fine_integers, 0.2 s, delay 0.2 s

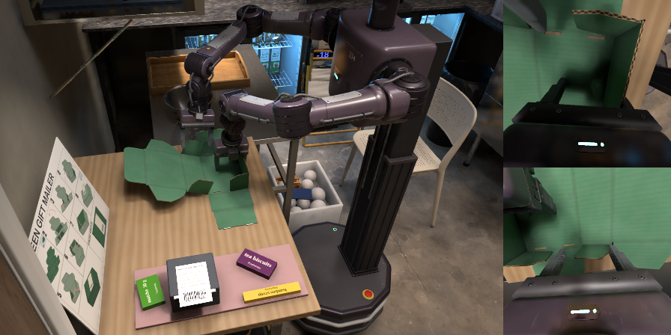R 574 -149 66, 11 11 -99, 99 0 11, 84. L 472 -63 15, 2 -15 -99, -100 -1 -2, 80. Base. Camera 679 1021 955, -19 -73 -65, -97 23 3
57433,-14907,6607,-22074,-22204,-2398,8382,47170,-6313,1473,21595,-21519,1820,8015,0,0,0

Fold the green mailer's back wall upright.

53638,-14977,7910,-21423,-21528,-692,8231,47266,-5861,-117,21472,-21296,1284,8000,-20,2,-2
